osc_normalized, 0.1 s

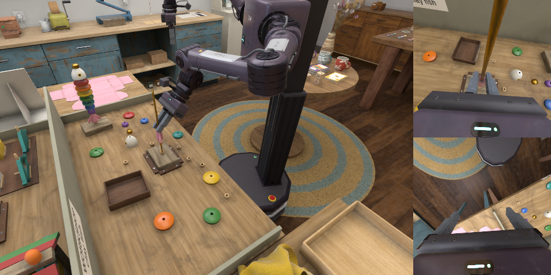R 460 -220 308, 1 -1 -100, -1 100 -1, 110. L 525 339 156, 62 34 -71, 49 -87 0, 16. Camera 434 1017 626, -10 -78 -61, -99 12 0

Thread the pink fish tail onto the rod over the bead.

[0.000, 0.000, 0.000, 0.000, 0.000, 0.000, -1.00, 0.015, -0.011, -0.068, 0.000, -0.006, 0.075, 0.78]
